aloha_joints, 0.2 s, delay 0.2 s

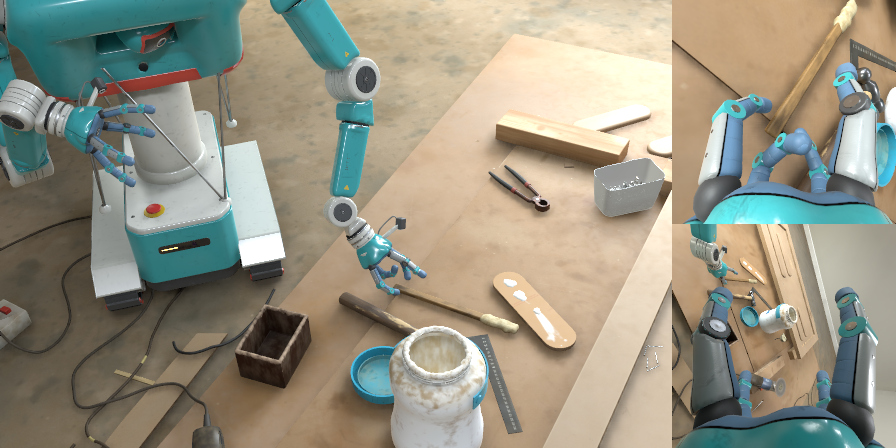R joints 30 3 -12 142 45 -87 49, 406 -18 556, 32 86 -39, 94 -23 25, 126, tips 0 -73 123, 72 0 123, 0 72 123, -72 0 123. L joints 23 34 -46 63 -30 -50 -54, 387 456 65, 48 49 -73, 50 53 69, 42, tips 0 73 123, 26 0 123, 0 17 79, -26 0 123. Torso joints 26. Camera 1650 125 1330, -76 12 -64, 22 97 -8
[0.408, 0.597, -0.798, 1.093, -0.529, -0.880, -0.948, 0.34, 0.000, 0.073, 0.123, 0.026, 0.000, 0.123, 0.000, 0.017, 0.079, -0.026, 0.000, 0.123, 0.520, 0.054, -0.217, 2.483, 0.788, -1.521, 0.859, 1.00, 0.000, -0.073, 0.123, 0.072, 0.000, 0.123, 0.000, 0.072, 0.123, -0.072, 0.000, 0.123, 0.026]

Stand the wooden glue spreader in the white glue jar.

[0.428, 0.567, -0.804, 1.018, -0.554, -0.848, -0.916, 0.34, 0.000, 0.073, 0.123, 0.027, 0.000, 0.124, 0.000, 0.017, 0.079, -0.027, 0.000, 0.124, 0.520, 0.054, -0.217, 2.482, 0.788, -1.521, 0.859, 1.00, 0.000, -0.073, 0.123, 0.072, 0.000, 0.123, 0.000, 0.072, 0.123, -0.072, 0.000, 0.123, 0.026]
